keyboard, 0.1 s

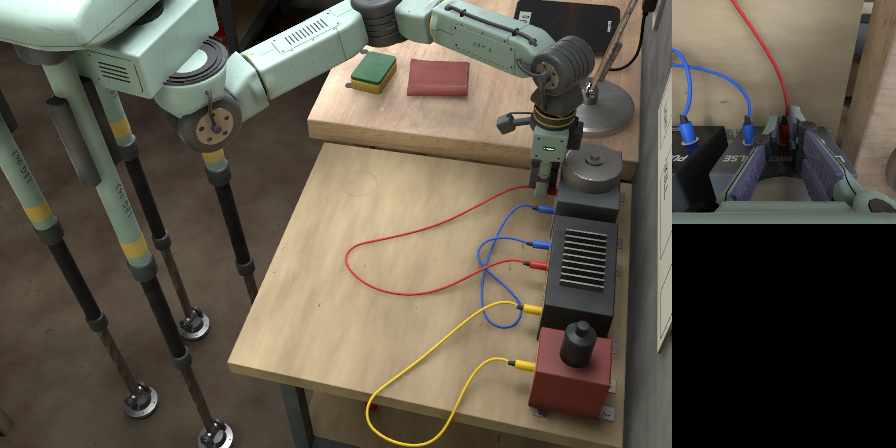R 282 912 903, 1 100 0, 28 0 96, 11. Base. Camera 968, -6 74 68, 100 8 0

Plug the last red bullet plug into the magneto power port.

> z20
